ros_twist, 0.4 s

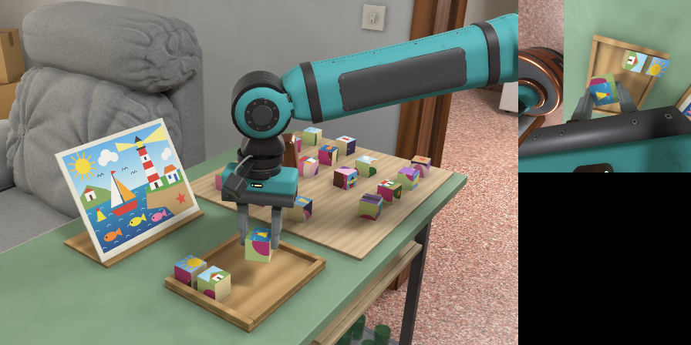R 570 427 118, 0 -1 -100, 89 45 0, 39. Camera 114 1014 577, 56 -72 -42, -79 -62 1

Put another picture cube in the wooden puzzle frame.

twist: {linear: {x: 0.004, y: 0.072, z: -0.032}, angular: {x: 0.01, y: 0.00, z: -0.70}}
gripper: {position: 0.033}
